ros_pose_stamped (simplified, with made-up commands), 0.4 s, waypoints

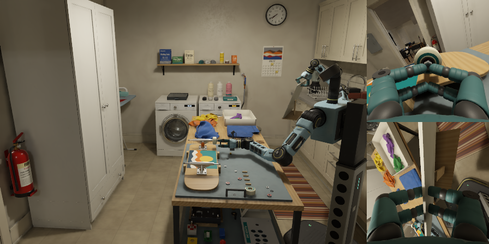R 483 -419 410, 42 13 -90, -86 -27 -44, 0, tips 19 -7 107, 19 6 108, -19 6 108, -19 -7 108. L 591 477 89, 71 70 0, 65 -66 -38, 3, tips 19 10 109, 19 -10 109, -19 -5 107, -19 6 107. Base. Camera -633 1809 738, 74 -62 -26, -65 -76 -1
right_pose: {position: {x: 0.4831, y: -0.4185, z: 0.4102}, orientation: {x: -0.785, y: 0.578, z: -0.133, w: 0.180}}
right_gripper: {position: 0.0000}
right_thumb: {thumb_x: 0.0186, thumb_y: -0.0074, thumb_z: 0.1072}
right_index: {index_x: 0.0186, index_y: 0.0055, index_z: 0.1076}
right_middle: {middle_x: -0.0186, middle_y: 0.0057, middle_z: 0.1075}
right_ring: {ring_x: -0.0186, ring_y: -0.0070, ring_z: 0.1080}
left_pose: {position: {x: 0.5907, y: 0.4774, z: 0.0893}, orientation: {x: -0.695, y: -0.135, z: -0.590, w: 0.389}}
left_gripper: {position: 0.0031}
left_thumb: {thumb_x: 0.0186, thumb_y: 0.0097, thumb_z: 0.1089}
left_index: {index_x: 0.0186, index_y: -0.0096, index_z: 0.1087}
left_middle: {middle_x: -0.0186, middle_y: -0.0054, middle_z: 0.1074}
left_ring: {ring_x: -0.0186, ring_y: 0.0058, ring_z: 0.1072}
base: {forward: 0.0000, left: 0.0000, turn_left: 0.000}

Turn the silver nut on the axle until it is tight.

right_pose: {position: {x: 0.4828, y: -0.4183, z: 0.4112}, orientation: {x: -0.785, y: 0.577, z: -0.133, w: 0.180}}
right_thumb: {thumb_x: 0.0186, thumb_y: 0.0016, thumb_z: 0.0991}
right_index: {index_x: 0.0186, index_y: -0.0075, index_z: 0.0984}
right_middle: {middle_x: -0.0186, middle_y: -0.0083, middle_z: 0.0966}
right_ring: {ring_x: -0.0186, ring_y: 0.0091, ring_z: 0.0900}
left_pose: {position: {x: 0.5873, y: 0.4818, z: 0.0931}, orientation: {x: -0.707, y: -0.013, z: -0.513, w: 0.487}}
left_gripper: {position: 0.0000}
left_thumb: {thumb_x: 0.0186, thumb_y: 0.0022, thumb_z: 0.1036}
left_index: {index_x: 0.0186, index_y: 0.0017, index_z: 0.1010}
left_middle: {middle_x: -0.0186, middle_y: 0.0019, middle_z: 0.1011}
left_ring: {ring_x: -0.0186, ring_y: -0.0018, ring_z: 0.1010}
